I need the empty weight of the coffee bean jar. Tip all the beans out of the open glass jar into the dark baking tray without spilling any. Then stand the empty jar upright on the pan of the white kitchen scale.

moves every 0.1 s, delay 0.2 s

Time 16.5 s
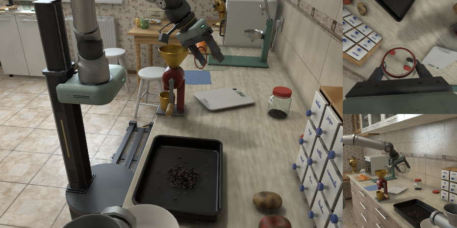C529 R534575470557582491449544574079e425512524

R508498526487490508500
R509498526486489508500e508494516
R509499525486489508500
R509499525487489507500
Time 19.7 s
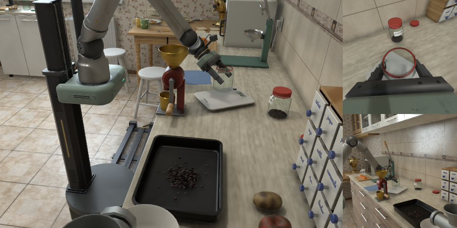C529 R557616530567562460449499414079e456514543

R500500500
hold
R500504500
R500511500
R500517500
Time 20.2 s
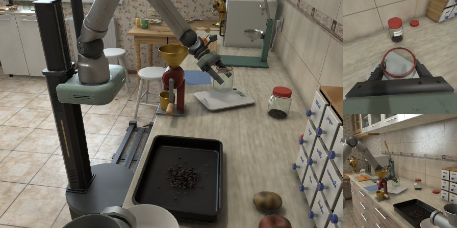C529 R557616530567562460449499414079e456514543

R500519500501500499500
R499517500
R499513500
R500509500
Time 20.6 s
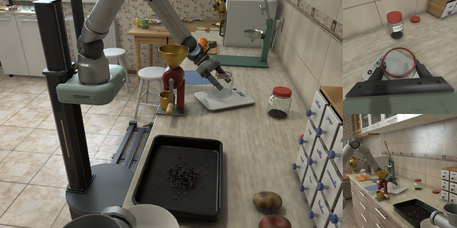C529 R557624530568562460449501414079e461519539

R500506500
R500504500
hold
hold
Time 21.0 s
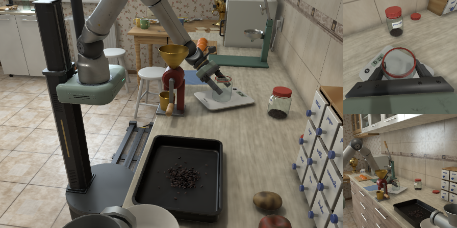C529 R557627530568562460449500414079e462521537

R500502500500500500531
hold
hold
hold
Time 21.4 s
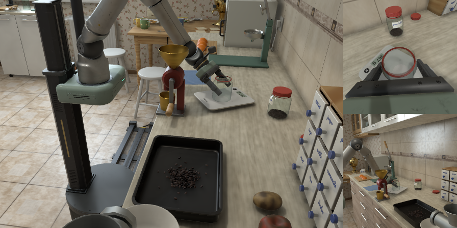C529 R557628530568562460449500414110e463521537

R497498501
R494494503
R487487507
R480481512
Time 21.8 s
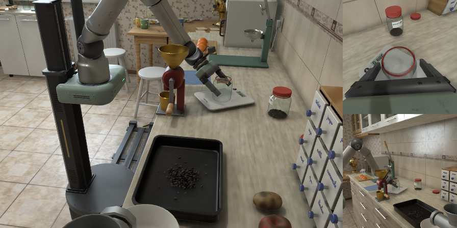C529 R556626530568562460449500414110e461520538

R474473516
R470467518
R469464518
R471464517
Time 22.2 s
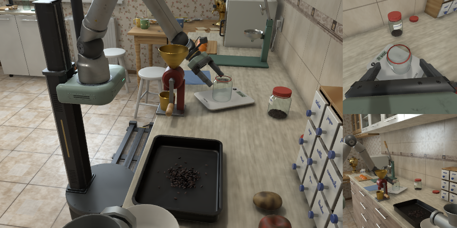C529 R545615537568561460449500414110e449509547

R477469514
R485477509
R492487505
hold
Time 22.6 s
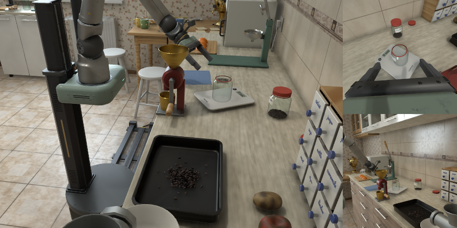C529 R535602543568561460449500414110e432501561

R500499500
hold
hold
hold
hold
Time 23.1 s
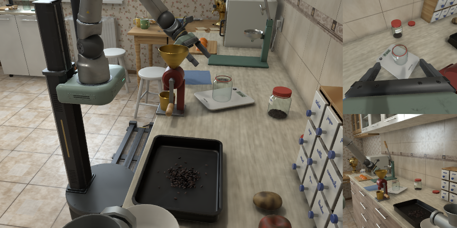C529 R534600543568562460449500414110e431500562

R500500499
hold
hold
hold
hold
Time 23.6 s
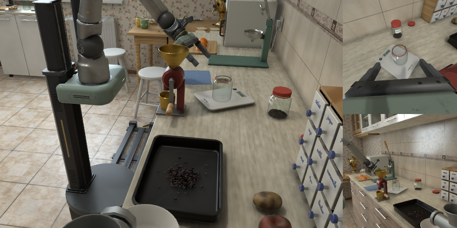C529 R534600543568562460449500414110e431500562

hold
hold
hold
hold
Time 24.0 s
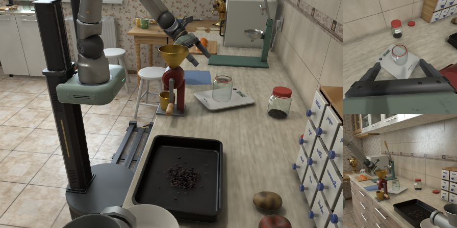C529 R534600543568562460449500414110e431500562

hold
hold
hold
hold
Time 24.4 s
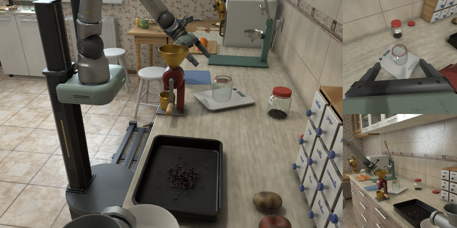C529 R534600543568562460449500414110e431500562

done
